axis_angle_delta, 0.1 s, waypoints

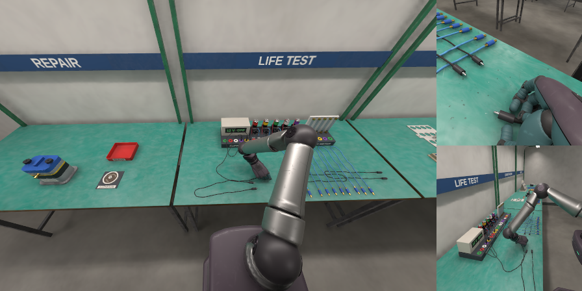R 488 -159 -1, 17 -46 -87, -94 -35 0, 11, tips 17 28 106, 18 65 107, 6 43 75, -10 40 66, -21 39 60. Base. Camera 22 151 786, 67 -2 -74, -3 -100 0

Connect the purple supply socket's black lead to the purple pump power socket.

position: 0.0 0.0 -0.6; rotation: 0.31 -0.71 -0.63 0.2; gripper: 1.3; thumb: 0.1 -0.1 0.1; index: 0.0 0.1 0.0; middle: 0.0 0.0 0.0; ring: 0.0 0.0 0.0; little: -0.1 0.0 0.0
base: 0.0 0.0 0.0
